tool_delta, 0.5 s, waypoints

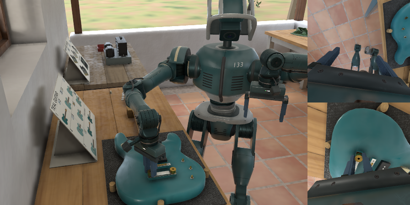R -22 663 859, 2 100 0, -69 1 72, 21. L 384 500 954, 0 100 0, -95 0 31, 110. Base. Camera 745, -1 42 91, 100 2 0

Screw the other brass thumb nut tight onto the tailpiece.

R501500501500500620479 L500500500 B500500500
